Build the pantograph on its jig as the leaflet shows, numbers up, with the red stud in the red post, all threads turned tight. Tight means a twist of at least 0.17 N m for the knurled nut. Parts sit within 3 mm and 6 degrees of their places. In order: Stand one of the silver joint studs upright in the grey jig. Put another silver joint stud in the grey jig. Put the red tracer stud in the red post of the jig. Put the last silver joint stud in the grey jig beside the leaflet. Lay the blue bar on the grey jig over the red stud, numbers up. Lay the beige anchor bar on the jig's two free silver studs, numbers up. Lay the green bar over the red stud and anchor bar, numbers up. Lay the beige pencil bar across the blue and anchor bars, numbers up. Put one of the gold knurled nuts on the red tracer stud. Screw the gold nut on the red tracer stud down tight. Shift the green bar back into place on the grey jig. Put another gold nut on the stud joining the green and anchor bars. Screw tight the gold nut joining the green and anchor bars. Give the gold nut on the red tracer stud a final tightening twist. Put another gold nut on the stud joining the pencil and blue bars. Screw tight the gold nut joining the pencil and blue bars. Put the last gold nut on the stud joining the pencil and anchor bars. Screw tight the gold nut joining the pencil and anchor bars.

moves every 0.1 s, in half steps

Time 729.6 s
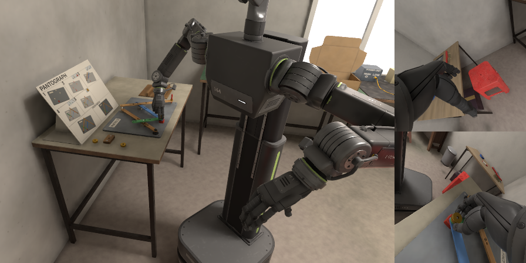C532 R462664551500600500509500400018t509523604i520556605m505552604r492534549l482534545e499561581 L543606341500600500598500519081t513510603i518411604m503410605r489410602l476412586e633574371

R502500499500386500500t501499500i500503500m500503500
R500500500502370499500t501499500i500503500m500503500
R498500501502364499500i500501500m500502500
R498498501502362499500t500499499
R498498501501386497500t500499500m500501500r500500501l500500501
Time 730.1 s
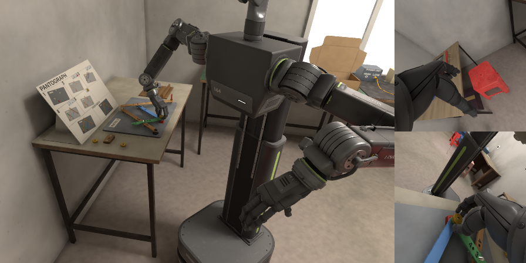C532 R462665551499600500582501443024t510521604i520558605m505556604r492534550l482534545e482562576 L542606341500600500598500519081t513510603i518411604m503410605r489410602l476412586e633574371

R500498500501426497500t502499500m500502500r500500503
R500500500i500501500r500500503l500500501
Rm501502501r500500503l500500501
Rt501499500r500501503l500500501
Rr500500502l500500501
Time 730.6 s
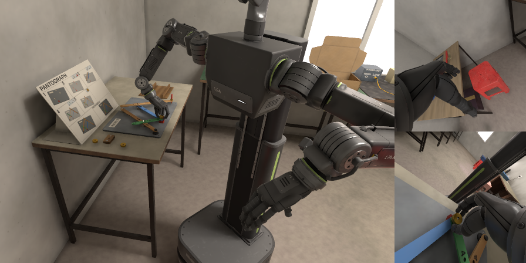C532 R462664551500600500596500471026t512520604i520559605m505559605r492534553l482534546e477562574 L542606341500600500598500519081t513510603i518411604m503410605r489410602l476412586e633574371

Rt501500500m500501500r500500502l500500501
Rt501500500l500500501
Rt501505500i500496500m500495500l501499503
Rm500495500
R500500500500502500500i500496500m500495500
Rt500501500i500501500m500500499
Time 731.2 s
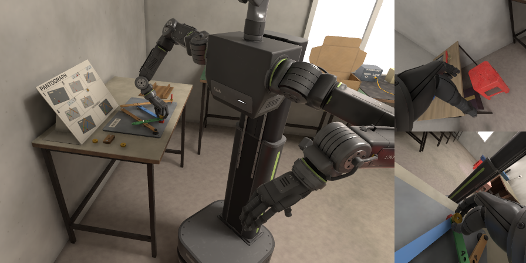C532 R462665551500600500596500471020t513522604i520556605m505555605r492534555l482533550e477562574 L542606341500600500598500519081t513510603i518411604m503410605r489410602l476412586e633574371

Rt500506499i499498500m500498499r500500499l500500499
R503500501500502500500t501512497i499495499m500495498r500500497l500500498
R503498501500504500500t501515495i499493498m500493497
R503498501500508500500l501500498
R502498499500518500500t501515496i499493498m499492498r500500498l501500498
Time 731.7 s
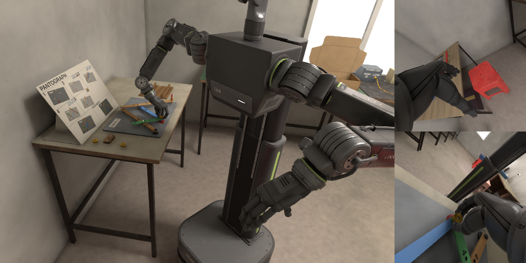C532 R462665551500600500595500468018t513524604i520554605m506554604r492534553l483533548e477562574 L542606341500600500598500519081t513510603i518411604m503410605r489410602l476412586e633574371

R502498499500532500500t501512497i499495499m499494499r500500498
R502500499500550500500t501510498i500496499m500495499r500500498l500500498
R502500499500566500500r499500498l500500498
R502500499501580502500r499500498
R502498499501588502500t504513496m499494497r500500498l500501498
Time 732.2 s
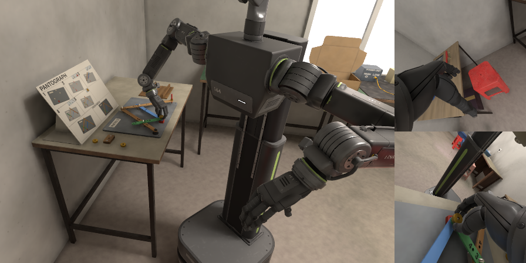C532 R462665551500600500574500433017t510524604i521554605m506554605r492533550l482533545e482561576 L542606341500600500598500519081t513510603i518411604m503410605r489410602l476412586e633574371

R502498499498592501500t505514496i498496499m499493497r500501498
R503498501498592501500t506515495i498494498
R503500501498586501500t507514496i498493498m500496499l500501499
R504500500500576500500t508514496r500501499
R504500500500558500500t510514496
